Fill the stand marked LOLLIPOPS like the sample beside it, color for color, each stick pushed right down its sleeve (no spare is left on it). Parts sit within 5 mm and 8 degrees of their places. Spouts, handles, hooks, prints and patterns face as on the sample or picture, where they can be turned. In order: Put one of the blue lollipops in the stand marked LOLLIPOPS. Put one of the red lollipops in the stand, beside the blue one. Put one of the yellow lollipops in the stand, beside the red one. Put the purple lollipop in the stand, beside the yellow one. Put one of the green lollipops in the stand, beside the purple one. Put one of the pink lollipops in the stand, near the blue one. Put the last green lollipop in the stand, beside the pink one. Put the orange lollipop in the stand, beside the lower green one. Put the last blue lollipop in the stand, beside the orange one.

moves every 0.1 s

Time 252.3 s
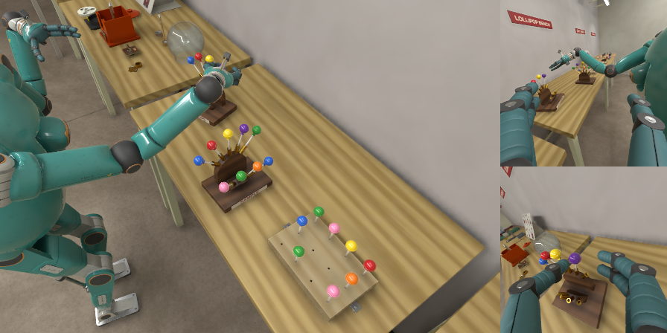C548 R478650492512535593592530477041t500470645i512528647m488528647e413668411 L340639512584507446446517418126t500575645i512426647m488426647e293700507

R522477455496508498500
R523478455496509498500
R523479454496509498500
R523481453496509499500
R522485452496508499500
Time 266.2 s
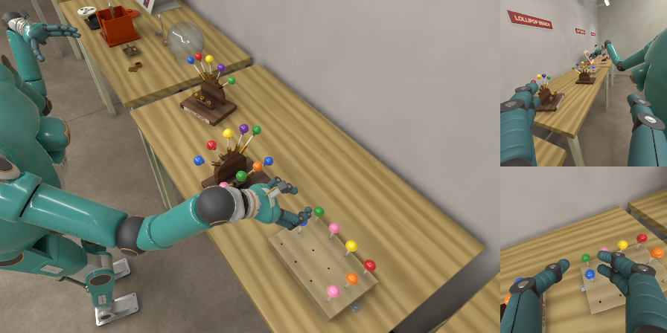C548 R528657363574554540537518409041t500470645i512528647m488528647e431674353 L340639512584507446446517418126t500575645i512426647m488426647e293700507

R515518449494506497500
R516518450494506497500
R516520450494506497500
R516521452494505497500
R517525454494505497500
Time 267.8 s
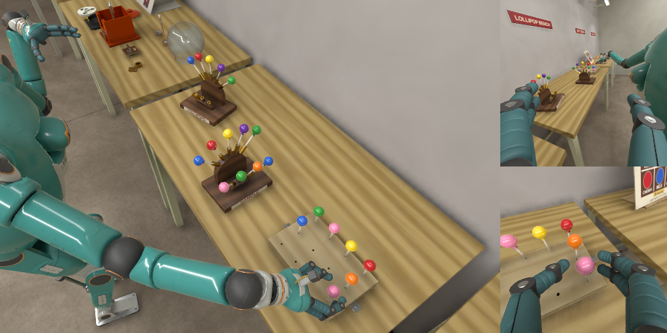C548 R546685325582553520523501403041t500470645i512528647m488528647e429671337 L340639512584507446446517418126t500575645i512426647m488426647e293700507

R499502500
R499502500t500505500i500495500m500495500
Rt500505500i500495500m500495500
Rt500505500i500495500m500495500
Rt500505500i500495500m500495500
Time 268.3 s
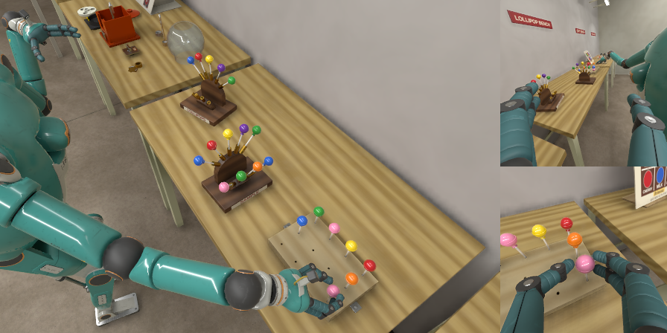C548 R545685325582553520523501403025t500478645i512521647m488520647e429672337 L340639512584507446446517418126t500575645i512426647m488426647e293700507

Rt500505500i500495500m500495500
R500499500t500502500i500495500m500495500
R500491500t500501500i500499500m500499500
R499481501t500510496i500493497m500493497
R497470503t500520491i500486494m500487494
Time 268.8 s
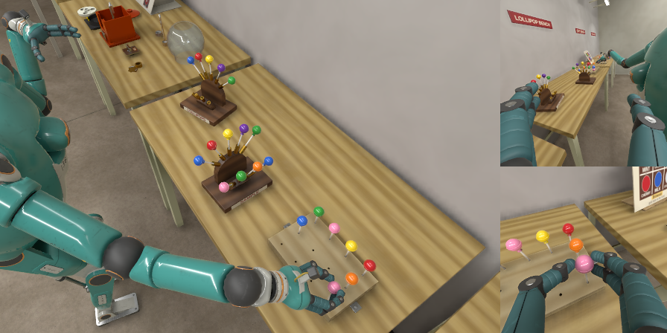C548 R545680325582553520523501403020t500480645i512518647m488517646e429671337 L340639512584507446446517418126t500575645i512426647m488426647e293700507

R495464508500499499500t500526488i500480492m500481492
R489461519499497498500
R483463530498495498500
R479468537497495497500
R477471540497494496500
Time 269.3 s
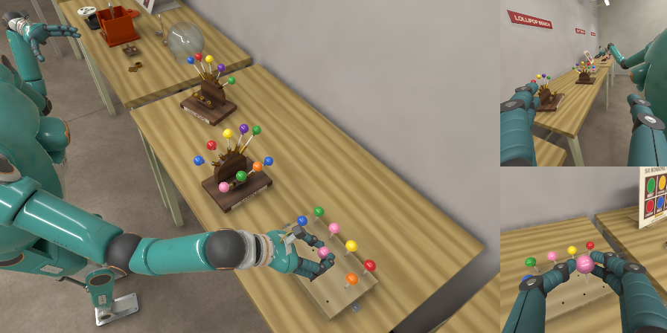C548 R537661339583550524529496405017t500482645i512517646m488517646e429673340 L340639512584507446446517418126t500575645i512426647m488426647e293700507

R476475543496494496500
R475477544496494496500
R475480546497493496500
R475481545497493496500
R475482545497493497500
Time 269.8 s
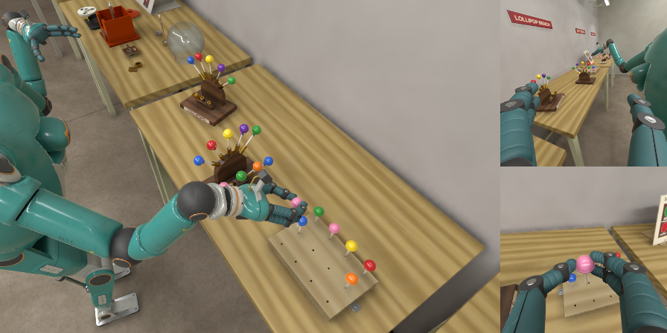C548 R523649363584545530540487409017t500482645i512517646m488517646e427679347 L340639512584507446446517418126t500575645i512426647m488426647e293700507

R475482546496493497500
R475483547496494496500
R475484547497494496500
R475484547497493496500
R475484546496493496500
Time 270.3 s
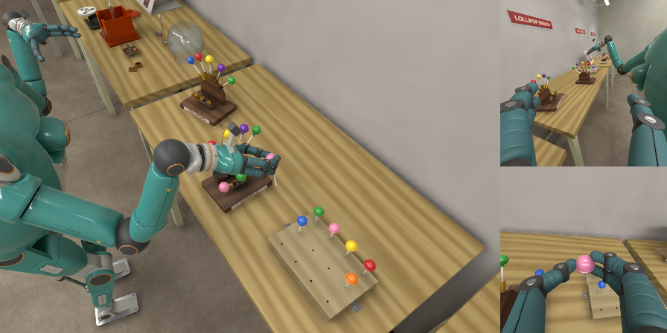C548 R509640388583541537549478415017t500482645i512517646m488517646e426681356 L340639512584507446446517418126t500575645i512426647m488426647e293700507

R474486547496493496500
R474487547497493496500
R474488547497493496500
R473489547496493496500
R473490546496494496500
